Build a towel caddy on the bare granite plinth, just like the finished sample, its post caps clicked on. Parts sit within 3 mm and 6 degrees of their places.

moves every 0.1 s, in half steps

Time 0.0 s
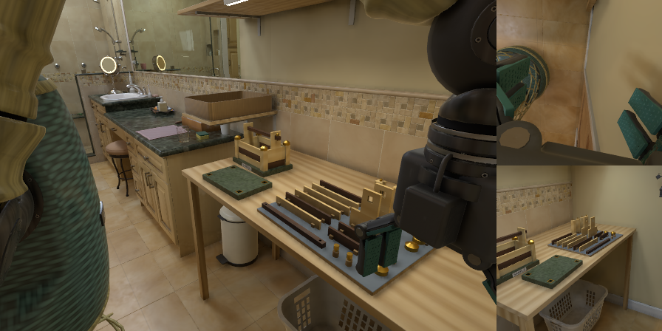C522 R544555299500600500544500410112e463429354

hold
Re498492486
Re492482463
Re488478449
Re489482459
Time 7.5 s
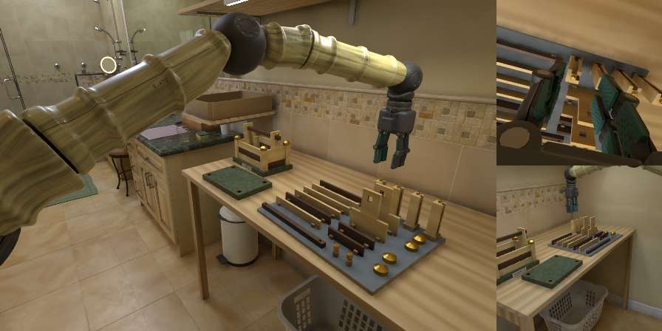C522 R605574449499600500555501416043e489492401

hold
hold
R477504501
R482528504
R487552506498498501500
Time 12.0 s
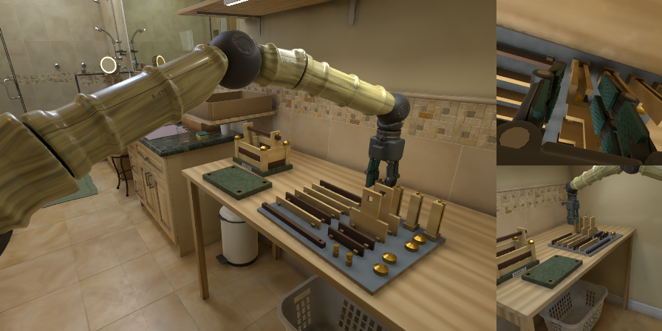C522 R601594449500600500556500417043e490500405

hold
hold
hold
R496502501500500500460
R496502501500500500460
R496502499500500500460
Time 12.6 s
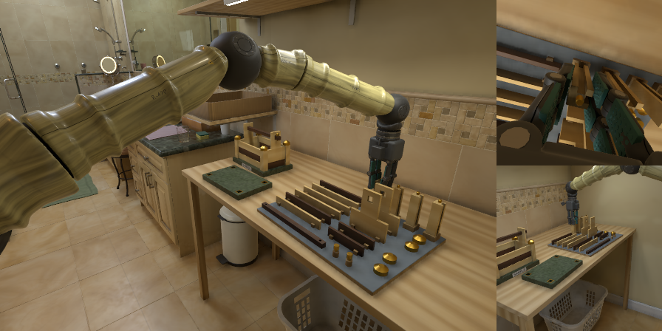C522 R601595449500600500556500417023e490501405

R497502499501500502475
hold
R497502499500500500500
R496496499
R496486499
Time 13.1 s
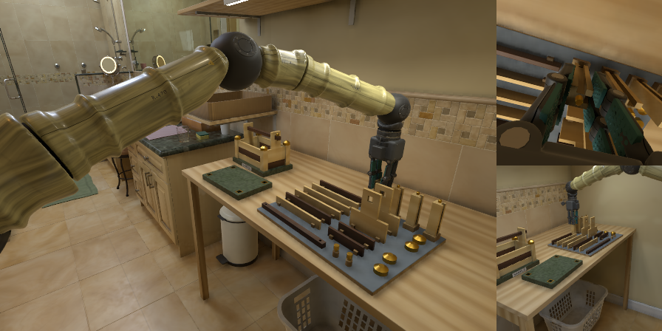C522 R601594449499600500556500417023e491501405

R494472500
R490460501
R477452505500496500500
R454452513500488500500
R431458520500478500500e475484512
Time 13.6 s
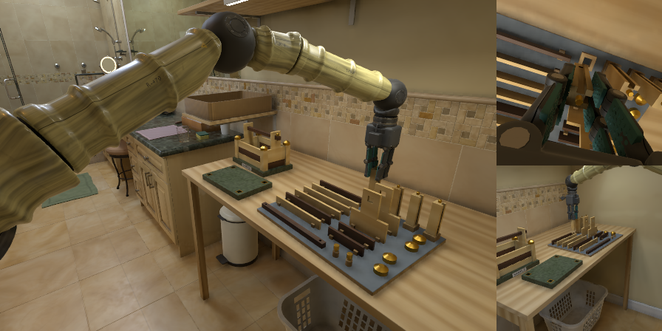C522 R596584451499600500561501421023e485492405

R417468523497470499500
R409474525497464499500
R410480527500462500500
R414486526501462502500
R418494525499462503500
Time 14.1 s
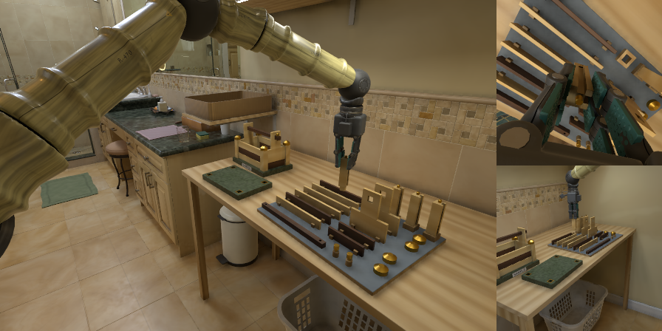C522 R572578457500600500584500445023e468476408

R423500527498462501500e485496507
R426504526501464502500e482494508
R432508524501464502500
R436512523501462502500
R432510522499462503500
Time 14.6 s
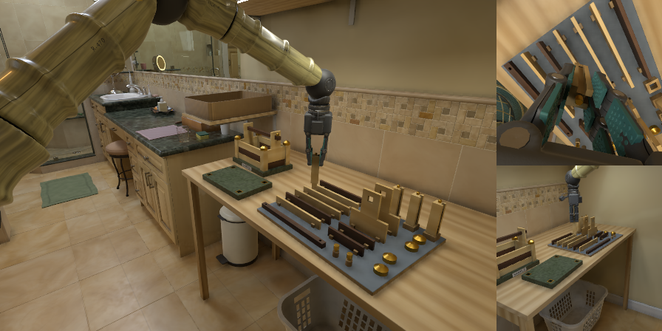C522 R552578464500600500597500478023e458470410

R419500524501462502500
R411492525500462500500e457470497
R411492523500464500500e460476498
R411498525500464500500e466478498
R418502525500462500500e472480497
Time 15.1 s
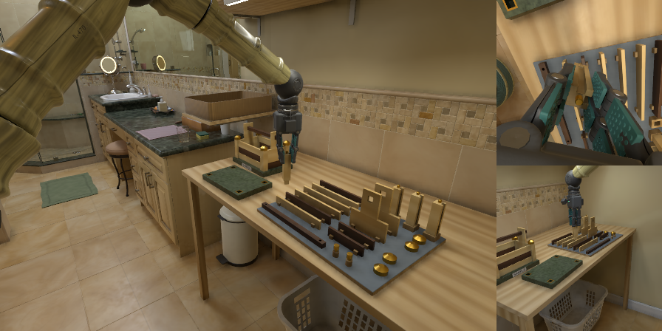C522 R528578471500600500599500513023e446461408

R428506523500462500500e473482494
R428512523499462503500e473482494
R419508524501462502500e471482495
R413502524500464500500
R416506521500464500500
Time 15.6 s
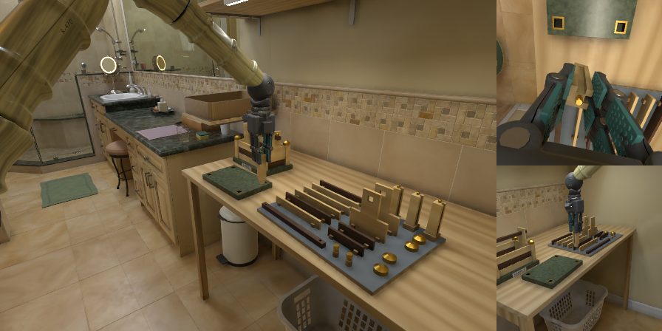C522 R508580477500600499588500547023e437456407

R423510523501464502500
R433514522501472502500
R441514519500482500500
R448514515500490500500e474502511
R461516510e478506511
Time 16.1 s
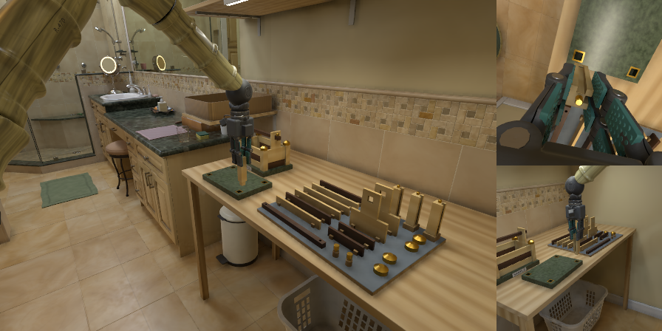C522 R491584482500600499578500563023e431454408

R475520506e489508510
R488522502
R498514501
R500506500
hold
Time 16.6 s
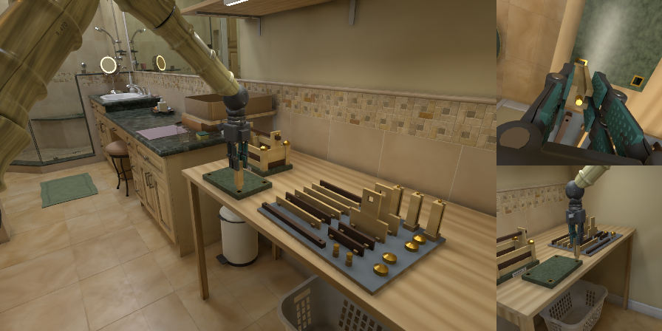C522 R489589483500600500578501563023e430456410

R499498498
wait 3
R502498499
R504498501
hold
R502500499
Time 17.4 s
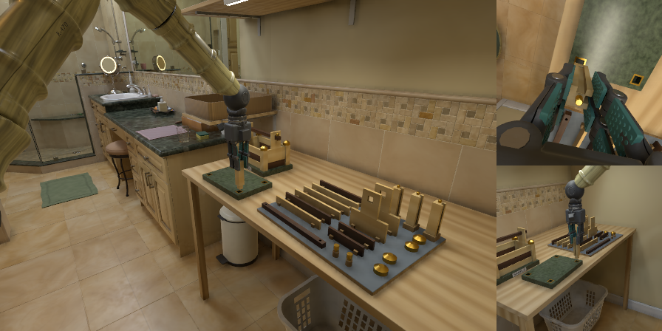C522 R490588483500600499578501563023e430456410

hold
hold
R498500501
R496504501
R495506504
R493508504
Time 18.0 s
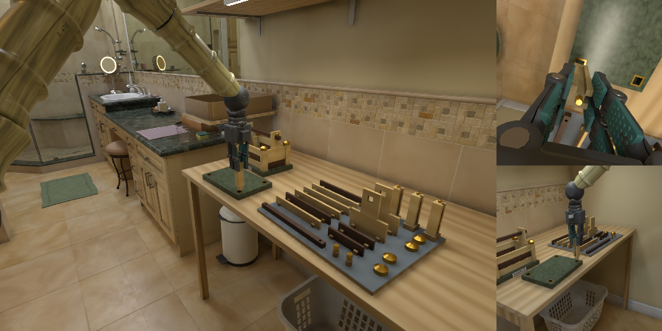C522 R490589483500600499578501563023e430457410

R495508504
R498510501
R500510500
R498510501
R498510501
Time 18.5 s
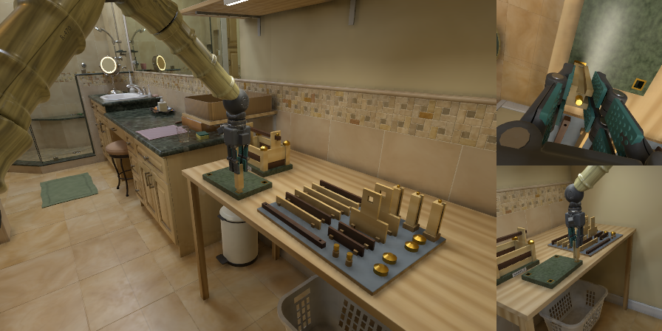C522 R489592484500600499578501563023e431458411

R497514499
R497518499
R501502502
R501502502
hold
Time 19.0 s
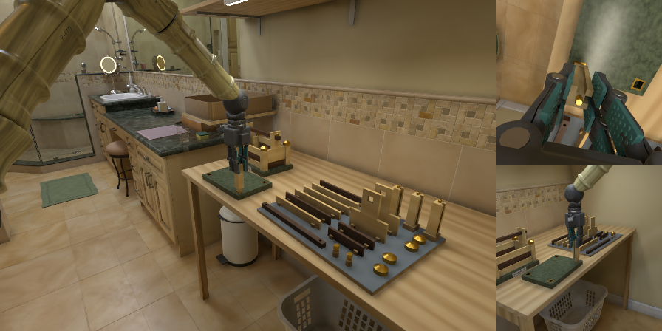C522 R489592484500600499578501563023e431458411

hold
hold
hold
R497496499
R497492499
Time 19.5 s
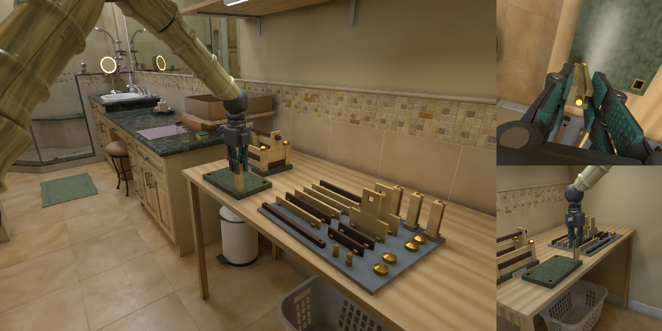C522 R489592484500600500578500563023e431458411

R497490499
hold
hold
R500500500
hold
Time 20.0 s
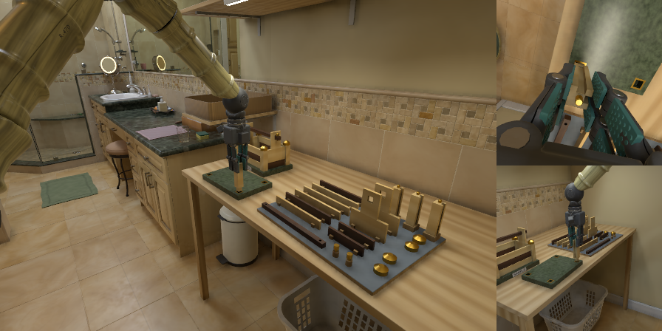C522 R489591484500600500578501563023e431458411

hold
hold
R500500500500498500500
R500504500
R500508500
R497510499
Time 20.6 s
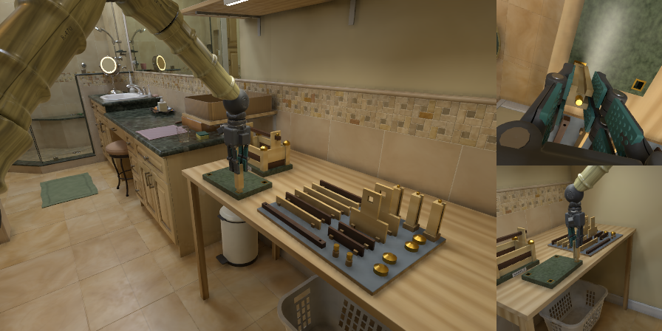C522 R489592484500600499577501563023e431458411

R497510499
R497516499
R498520501
R501502502
R500502500
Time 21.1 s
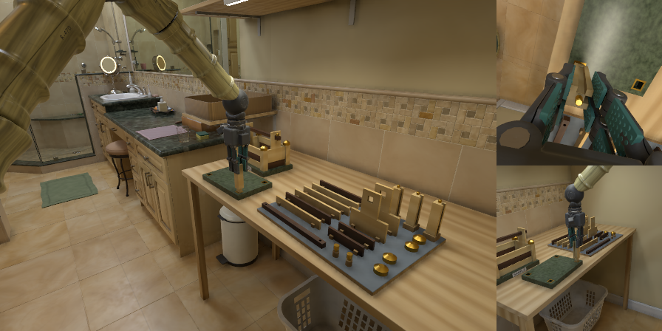C522 R489592484500600500577500563023e431458411

R500502500500500500500
hold
hold
hold
R499496498
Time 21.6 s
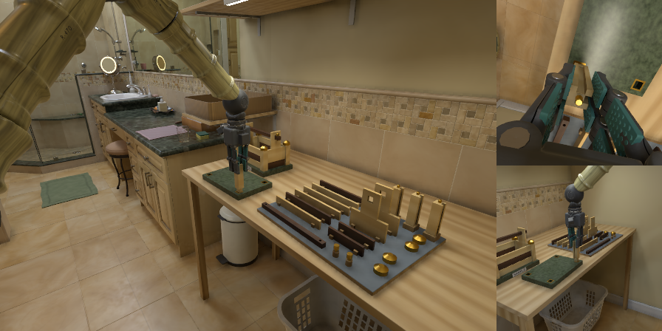C522 R489592484500600500577500563023e431458411

R497492499
R497490499
hold
hold
R500500500
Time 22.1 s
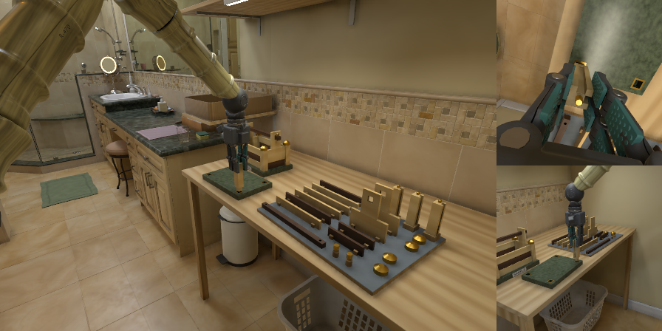C522 R489591484500600500577500563023e431457411

hold
hold
R500498500501500502500
R501500502499500503500
R501506502499500503500
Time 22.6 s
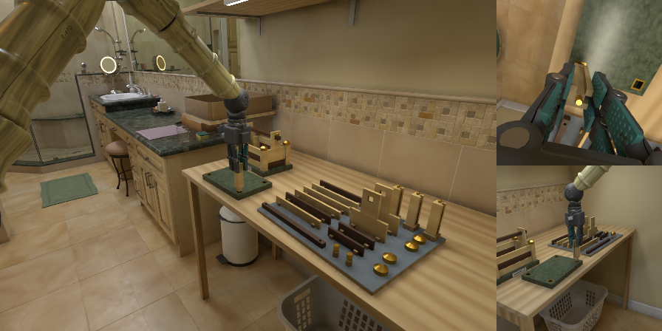C522 R489591484499600499577502563023e432458411

R500510500
R499510498
R499512498
R499516498
R501502502500500500500
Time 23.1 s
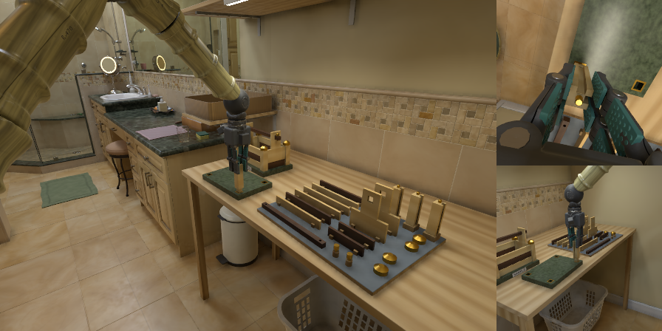C522 R489592484499600499577501563023e433458411

R500502500
hold
hold
hold
hold
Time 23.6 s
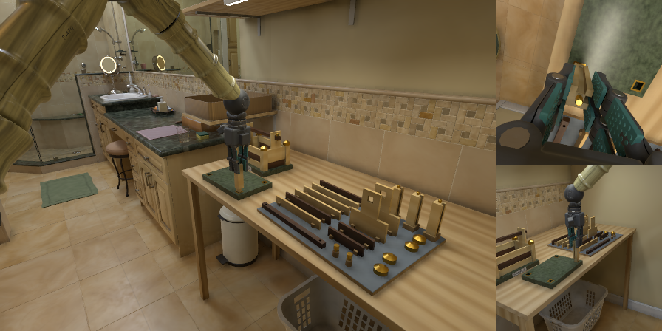C522 R489592484499600500577501563023e433458411

R501496497499502503500
R501492497
R500492500
hold
hold
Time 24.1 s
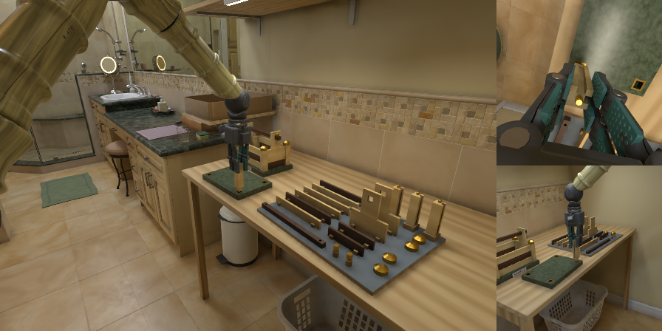C522 R489591484498600499578502563023e433458410

hold
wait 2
R499500498
R499506498
R499510498
R500510500
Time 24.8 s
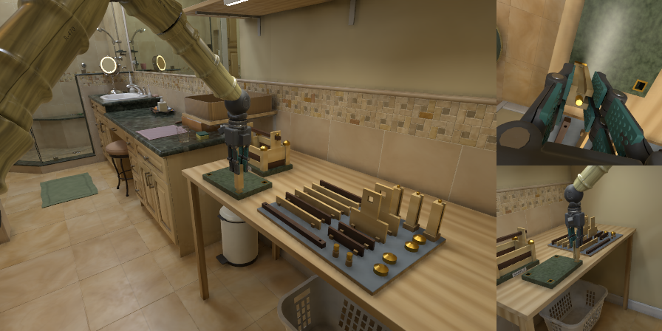C522 R490593484498600499578502563023e434458411

R500510500
R500510500499500498500
R500512500
R500510500
R499510498
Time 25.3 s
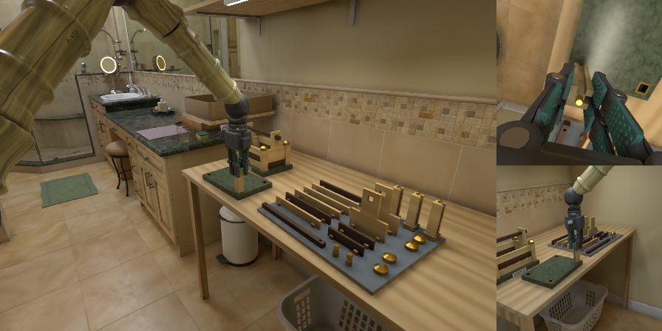C522 R490595484498600499578502563023e434460412

hold
hold
R500500500500500500521
hold
hold
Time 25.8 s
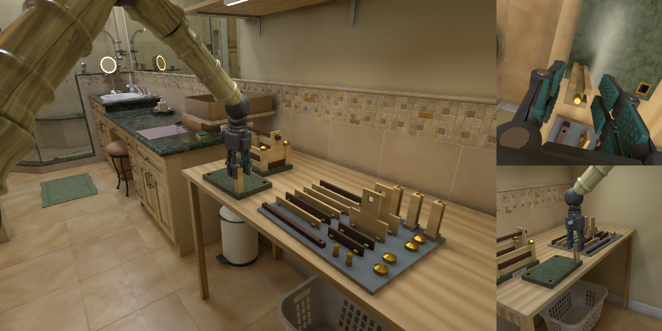C522 R490596484498600499578502563044e435460412

hold
hold
R497486499
R500472500
R500456500
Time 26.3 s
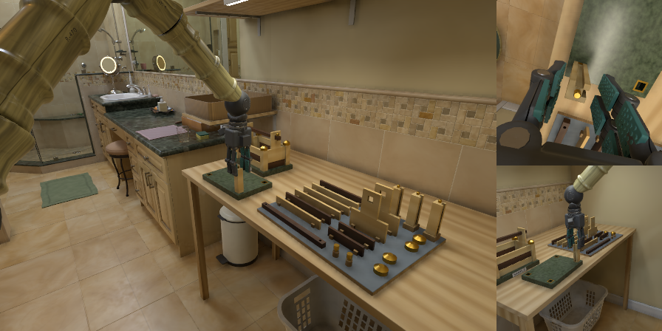C522 R490592484498600499578502563044e434459411

R497450499
R488448495500496500500e479474481
R475452487498490501500
R461456483500480500500
R451460478500470500500
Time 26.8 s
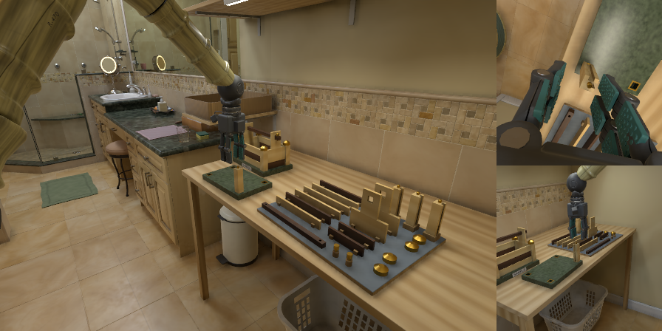C522 R485581482498600499572502569044e429450404

R450464474500464500500
R450466476500462500500
R448468477500460500500
R448470477500462500500e484468463
R448472477500462500500
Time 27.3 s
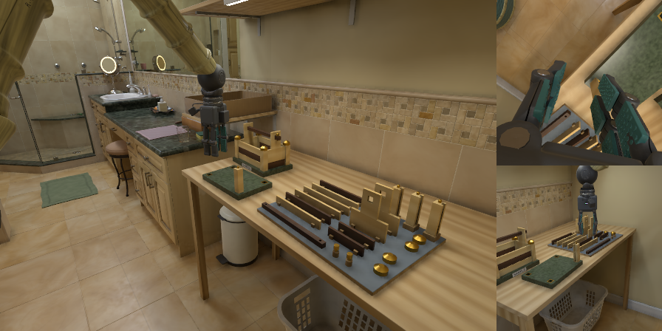C522 R472572475499600499544501590044e425440393

R448472477498462501500
R450474476498462501500
R450474476500462500500
R448476475500462500500
R448476477500464500500
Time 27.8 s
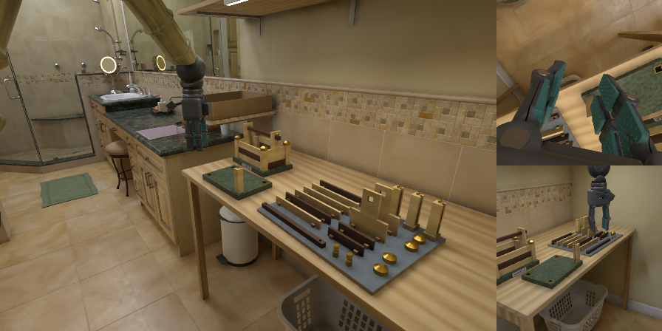C522 R458565469500600499510501600044e423432382

R450476476501462502500e496478461
R450478476501462502500e498478461
R450478476500462500500
R450478476500462500500
R448480477500464500500
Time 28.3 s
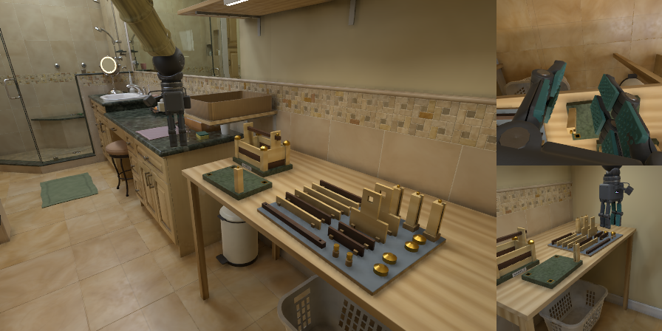C522 R444559463500600499474501597044e423426371

R450482476498464501500
R450482476498462501500
R448484477501462502500e508488468
R448486477501466502500e503488470
R450490474500470500500e502490474
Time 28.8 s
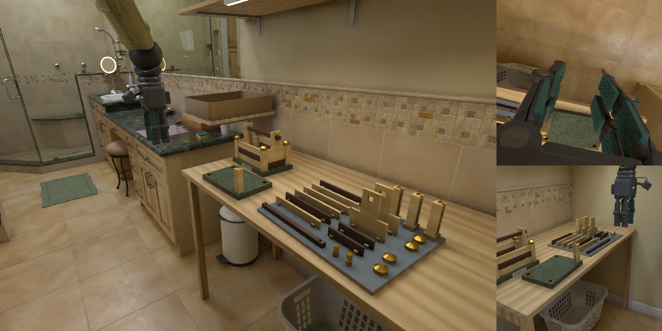C522 R429554456501600499441501581044e423422362

R458498480500480500500e499494484
R470508486e494498496
R484510495e496500501
Re501500502
R499500498
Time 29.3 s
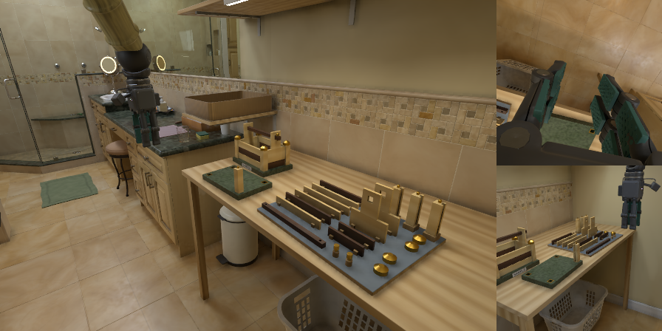C522 R424555453501600499436501577044e422421360

hold
hold
Re521504500
Re547508497
R500500500e564512496
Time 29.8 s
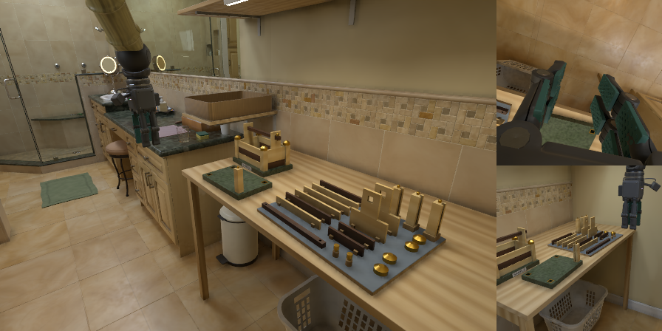C522 R424555453501600499436501577044e427422359

R500500500e570514496
Re570516496
Re571520498
Re571522498
R497500499499498503500e571526500
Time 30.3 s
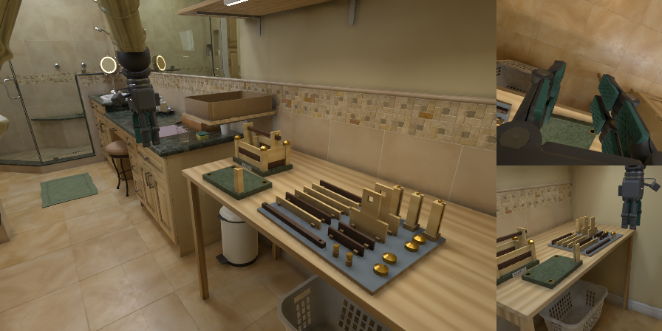C522 R424555453501600499436501577044e446427358

Re571528500
R498500501500500500500e570532501
Re570534502
Re571538504
Re571540504
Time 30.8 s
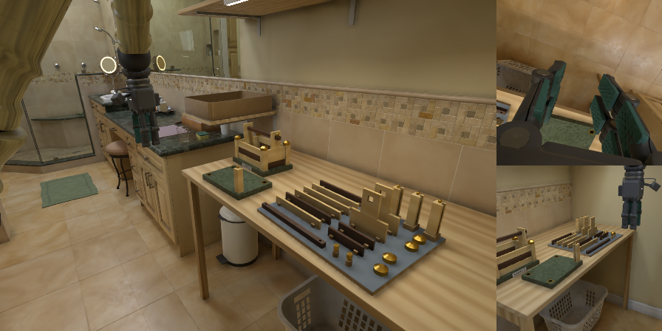C522 R424555453500600499436501577044e465435359

Re569544505
Re567548506
Re566550508
Re564554511
R497500499e563556511
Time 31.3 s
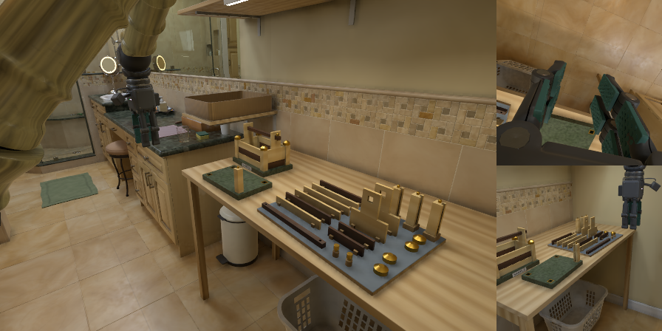C522 R424555453500600499436501577044e483448360

Re558558511
Re556560511
Re553562514
Re549562516
Re545562515
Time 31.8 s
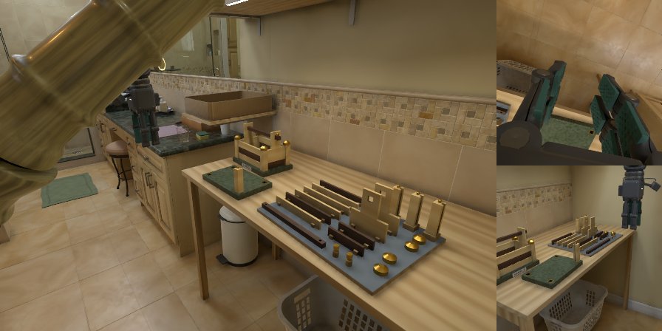C522 R424555453500600499436501577044e497464364

Re543564516
Re538564515
Re532560515
Re530560515
Re528560516
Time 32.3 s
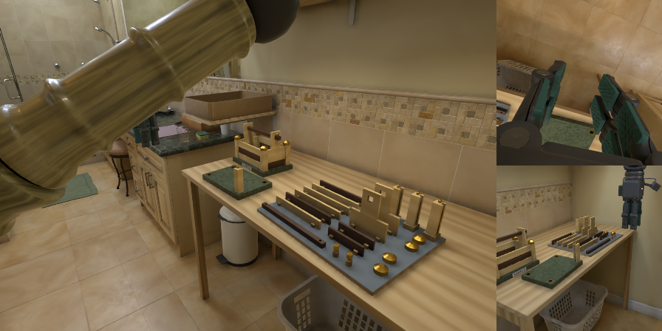C522 R424555453500600499436501577044e507481368

Re526558515
Re522556516
Re519554515
Re517552513
Re513550515
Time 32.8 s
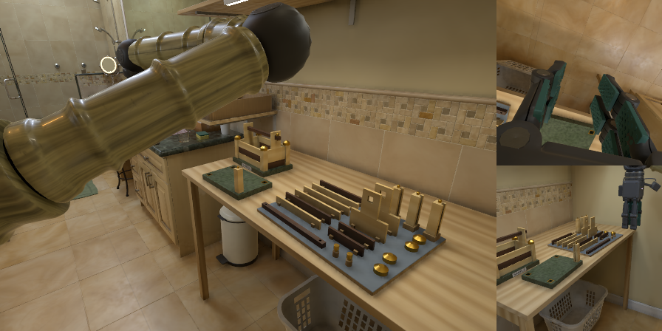C522 R424556453500600499436501577044e513496372

Re513550515
Re511548515
Re511548513
R500500500e506542513
Re504526507
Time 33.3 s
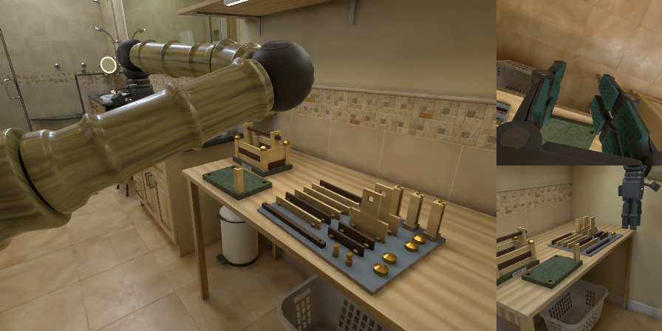C522 R424556453500600499436501577044e516509376

hold
hold
hold
B504500499
B511500496
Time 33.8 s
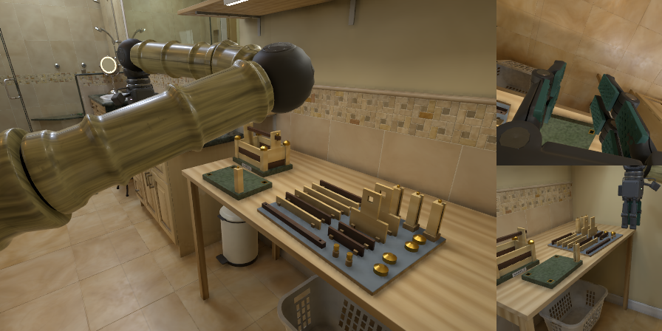C522 R424555454500600499436501577044e516510376

R499500503 B519500493
B527500491
B534500488
B540499485
B547499482
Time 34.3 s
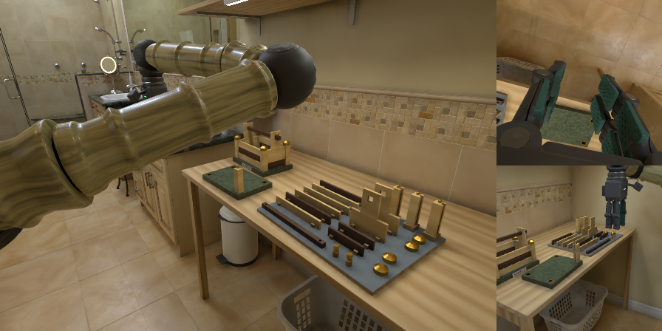C522 R430555466500600499439501579044e519510385

B554499482
B559499481
B563499479
B566499477
B569498476
